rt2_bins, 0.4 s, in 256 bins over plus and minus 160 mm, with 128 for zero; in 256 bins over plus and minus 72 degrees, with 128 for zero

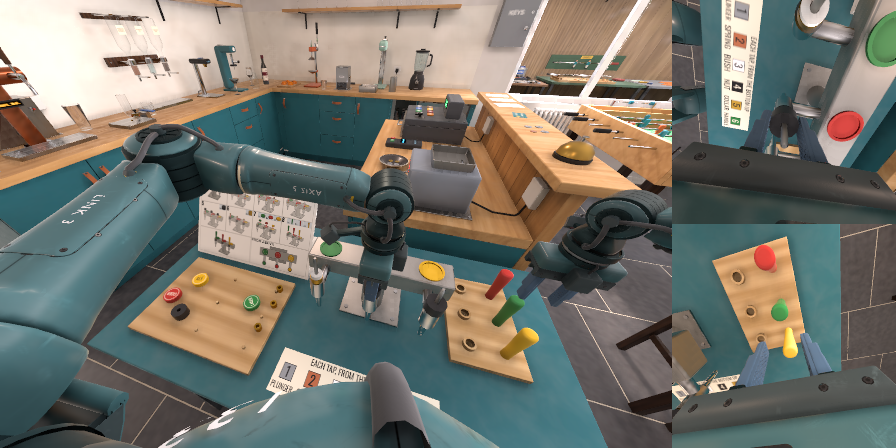R 441 -340 186, 0 0 -100, -10 -100 0, 46. L 382 -4 212, 0 0 -100, 99 -11 0, 36. Base. Head 11 40. Camera 112 17 590, 75 15 -64, 19 -98 0

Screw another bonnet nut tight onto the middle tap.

0 128 128 128 128 128 128 149 128 128 128 127 127 44 193 128 128 128 128 128
